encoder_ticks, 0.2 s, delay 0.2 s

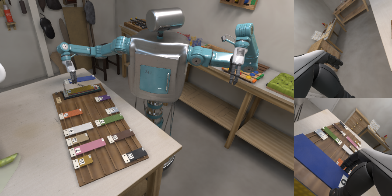R joints -41 43 75 101 99 -99 -69, 186 -564 167, 1 0 -100, 75 67 1, 52, tips 15 13 125, 21 80 125, 4 80 125. L joints -8 87 72 123 100 -108 32, 314 411 450, 0 0 -100, -100 0 0, 96, tips 15 12 123, 21 -106 124, 4 -106 125. Torso joints 320. Base. Camera 1277 176 937, -79 -15 -59, -23 97 5
1583,2539,2899,3198,3179,922,1266,52,15,13,125,21,80,125,4,80,125,1960,3042,2862,3446,3186,823,2415,96,15,12,123,21,-106,124,4,-106,125,320,0,0,2048

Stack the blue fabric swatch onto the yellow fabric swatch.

1576,2579,2924,3047,3169,883,1154,37,17,40,119,21,62,123,4,69,123,1960,3042,2862,3446,3186,823,2414,96,15,12,123,21,-106,124,4,-106,125,320,0,0,2048
